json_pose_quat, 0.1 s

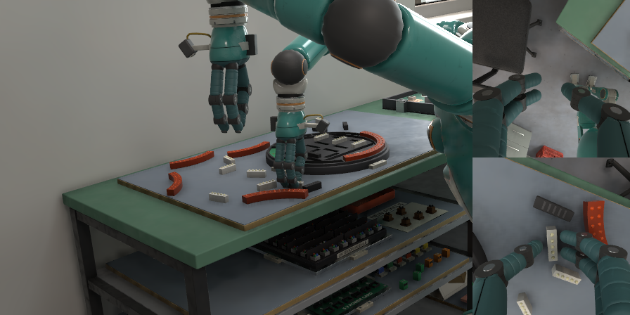R 455 26 35, 1 7 -100, 14 99 7, 21, tips 0 -19 146, 12 19 147, -12 19 147. L 450 345 239, 1 5 -100, 0 -100 -5, 24, tips 0 21 145, 12 -20 146, -12 -20 146. Base. Camera 85 1278 463, 35 -89 -27, -94 -34 -9
{"right": {"position": [0.455, 0.026, 0.035], "rotation": [0.002, 0.072, 0.997, 0.035], "gripper": 0.021, "thumb": [0.000, -0.019, 0.146], "index": [0.012, 0.019, 0.147], "middle": [-0.012, 0.019, 0.147]}, "left": {"position": [0.450, 0.345, 0.239], "rotation": [0.025, -1.000, -0.001, -0.003], "gripper": 0.024, "thumb": [0.000, 0.021, 0.145], "index": [0.012, -0.020, 0.146], "middle": [-0.012, -0.020, 0.146]}, "base": [0.000, 0.000, 0.000]}

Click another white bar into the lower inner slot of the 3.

{"right": {"gripper": 0.010, "thumb": [0.000, -0.014, 0.146], "index": [0.012, 0.012, 0.147], "middle": [-0.012, 0.014, 0.147]}, "left": {"gripper": 0.023}}
